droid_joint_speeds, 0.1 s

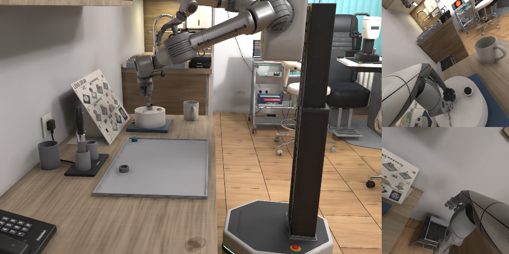R joints 71 77 -60 106 -113 69 -125, 634 -297 379, 0 0 -100, 100 -8 0, 104, tips 9 -10 133, 25 112 135, 7 113 135, -11 113 131. L joints 62 39 -77 91 80 -38 -15, 657 34 126, 1 -3 -100, -27 96 -3, 17, tips 15 -27 134, 16 -72 136, 7 -48 68, -11 -47 60. Torso joints 808. Base. Camera 117 1794 574, 18 -94 -30, -98 -19 1

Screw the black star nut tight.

[0.00, -0.01, 0.00, -0.01, 0.00, 0.00, 0.00, 0.00, 0.000, 0.000, 0.000, 0.000, 0.000, 0.000, 0.000, 0.000, 0.000, 0.000, 0.000, 0.000, 0.06, 0.11, 0.04, 0.17, 0.00, -0.08, 0.10, 0.83, 0.000, 0.000, 0.000, -0.006, -0.011, -0.006, 0.000, 0.000, 0.000, 0.000, 0.000, 0.000, 0.001, 0.000, 0.000, 0.00]
